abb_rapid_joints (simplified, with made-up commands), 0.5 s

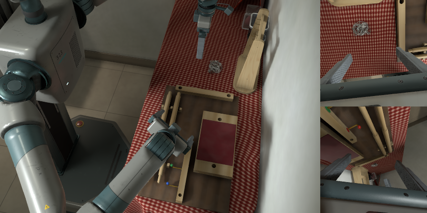R joints 73 55 -77 121 101 -49 1, 528 -88 143, 6 74 -67, -85 39 35, 128. L joints 99 56 -92 111 -84 93 -124, 558 316 175, 0 0 -100, 1 -100 0, 128. Torso joints 598. Base. Camera 616 -713 1113, -13 58 -80, 97 22 0
T_ROB_R: MoveAbsJ [72.8,54.6,-77.1,120.6,100.9,-49.3,0.7], v10, fine, tool0;
T_ROB_R: g_MoveTo 128.0;
T_ROB_L: MoveAbsJ [98.9,55.6,-92.1,111.0,-83.7,92.9,-124.0], v10, fine, tool0;
T_ROB_L: g_MoveTo 128.0;
Set_torso [598.5];
Set_base [0.0,0.0,0.0];

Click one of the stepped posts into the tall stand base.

T_ROB_R: MoveAbsJ [86.3,42.6,-91.4,120.6,96.9,-45.4,-3.9], v200, fine, tool0;
T_ROB_L: MoveAbsJ [99.0,55.6,-92.0,111.0,-83.5,93.1,-124.0], v10, fine, tool0;
Set_torso [596.2];
Set_base [-0.1,-0.1,0.0];
